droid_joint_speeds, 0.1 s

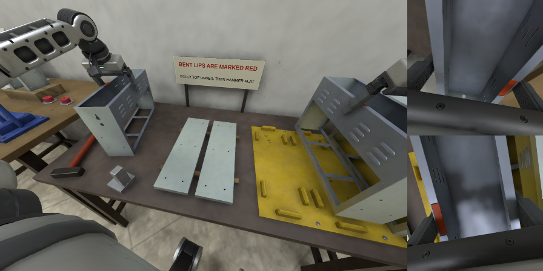R joints 94 45 -69 88 82 -97 30, 545 -237 240, 33 7 -94, 20 -98 0, 100. L joints 115 78 -101 81 84 -86 27, 471 542 201, 31 14 -94, -42 91 0, 110. Torso joints 222. Base. Camera 117 33 421, 68 29 -67, 40 -92 0

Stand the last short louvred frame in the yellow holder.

[0.00, 0.00, 0.00, 0.00, 0.00, 0.00, 0.00, 0.19, -0.01, 0.00, 0.00, 0.00, 0.00, 0.02, 0.01, 0.00, 0.000, 0.000, 0.000, 0.00]
